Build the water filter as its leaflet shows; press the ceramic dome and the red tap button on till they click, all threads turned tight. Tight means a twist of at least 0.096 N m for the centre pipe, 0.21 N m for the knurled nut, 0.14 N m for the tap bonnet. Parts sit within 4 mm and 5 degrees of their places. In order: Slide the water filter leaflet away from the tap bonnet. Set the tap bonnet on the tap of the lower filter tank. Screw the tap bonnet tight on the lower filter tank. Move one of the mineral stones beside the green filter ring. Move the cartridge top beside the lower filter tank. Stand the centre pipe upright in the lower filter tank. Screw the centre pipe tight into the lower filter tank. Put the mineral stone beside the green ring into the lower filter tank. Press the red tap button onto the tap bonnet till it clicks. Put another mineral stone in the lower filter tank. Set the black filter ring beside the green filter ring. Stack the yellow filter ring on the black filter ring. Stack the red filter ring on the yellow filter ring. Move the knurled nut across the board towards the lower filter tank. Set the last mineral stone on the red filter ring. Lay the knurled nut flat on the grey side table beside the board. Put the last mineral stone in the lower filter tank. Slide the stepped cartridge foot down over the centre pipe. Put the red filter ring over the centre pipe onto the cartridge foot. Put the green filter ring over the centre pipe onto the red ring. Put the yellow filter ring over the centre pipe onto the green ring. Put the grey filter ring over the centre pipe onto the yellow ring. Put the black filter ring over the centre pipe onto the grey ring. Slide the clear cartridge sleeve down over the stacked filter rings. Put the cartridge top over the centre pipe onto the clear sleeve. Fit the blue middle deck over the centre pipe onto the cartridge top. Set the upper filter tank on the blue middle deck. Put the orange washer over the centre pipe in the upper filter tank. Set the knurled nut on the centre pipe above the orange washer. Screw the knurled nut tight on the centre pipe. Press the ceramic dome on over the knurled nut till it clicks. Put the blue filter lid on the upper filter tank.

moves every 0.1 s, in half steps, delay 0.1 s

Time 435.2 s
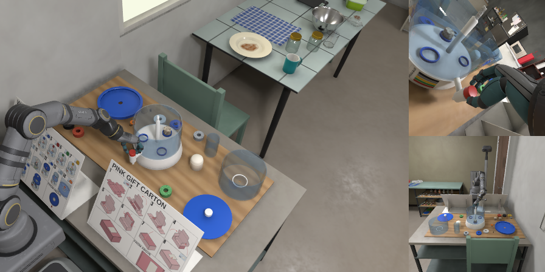C549 R456800479506600494600494502024t509519604i523554605m507558605e390708426

R486386516502494502500t503492500i498513500m499510500
R470392538502486502500i498508500m499505500
R447422567504476504500m499502500
R428460591506468503500i499501500
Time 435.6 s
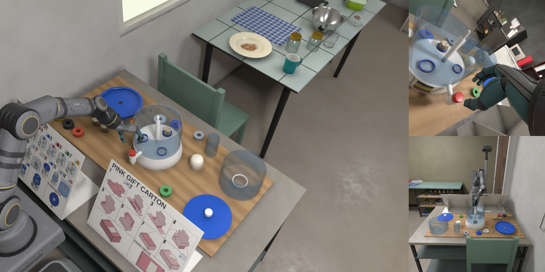C549 R454784481506600495600495505044t512511604i521567605m506568605e389701420

R416498607507462505500
R412528611507460505500
R418556606507462505500
R423578600507464505500
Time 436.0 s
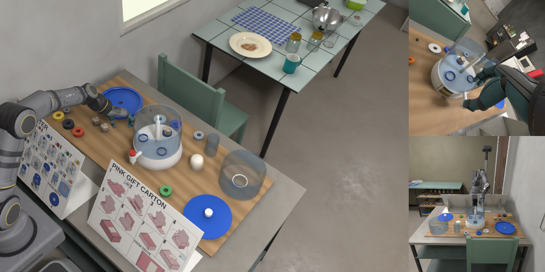C549 R444779494504600499598496520045t512510604i520568605m505568605e387702422

R428592593507466505500
R430600589507468505500
R432602587507468505500
R432602587507470505500
